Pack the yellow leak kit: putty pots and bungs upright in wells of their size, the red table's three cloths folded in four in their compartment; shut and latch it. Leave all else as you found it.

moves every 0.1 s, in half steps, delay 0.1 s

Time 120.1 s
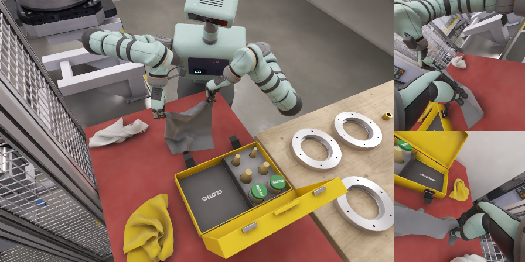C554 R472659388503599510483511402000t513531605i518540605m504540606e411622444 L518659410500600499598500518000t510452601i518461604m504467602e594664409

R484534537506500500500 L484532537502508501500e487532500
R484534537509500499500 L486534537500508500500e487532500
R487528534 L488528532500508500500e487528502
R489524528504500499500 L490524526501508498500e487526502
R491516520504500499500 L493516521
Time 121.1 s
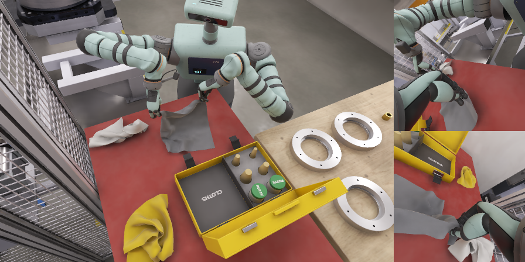C554 R467670398503598517483517403000t513531605i518540605m504540606e404626450 L513669420500600500600500509000t510452601i518461604m504467602e590673409

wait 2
L502498501
Le513492500
Le535464501
Le549442505
Le549434509
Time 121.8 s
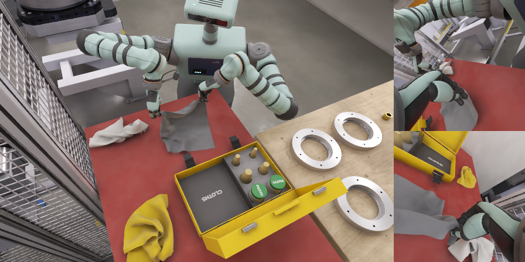C554 R467670398503598517483517403000t513531605i518540605m504540606e404627450 L513670420501600500600499509000t510452601i518461604m504467602e596665409

Le546432515
Le541432517
Le525452514
hold
hold
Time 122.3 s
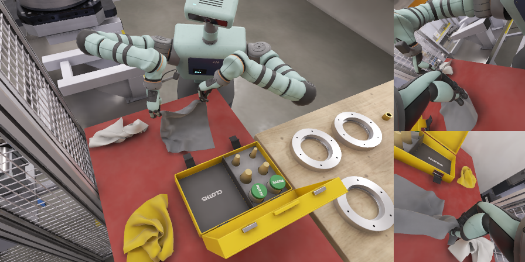C554 R467669398503599517483517403000t513531605i518540605m504540606e404627450 L513669420501600500600499509000t510452601i518461604m504467602e605650412

hold
hold
R499500508502500501500 L500500506
R496506513 L498506512
R495510517504498499500 L497510516
R493514521505498497500 L496514520500502500500
